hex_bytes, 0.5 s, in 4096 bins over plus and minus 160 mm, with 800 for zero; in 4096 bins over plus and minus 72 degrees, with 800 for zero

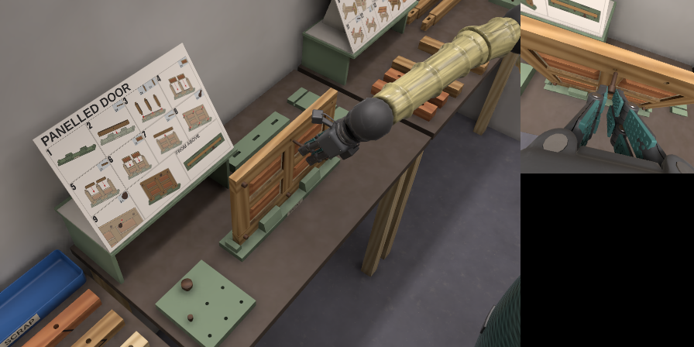R 125 936 893, -45 81 37, 64 0 77, 12. Camera 1187, 0 75 66, 100 0 0

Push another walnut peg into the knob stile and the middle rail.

8727FB8488287D27DDFFF
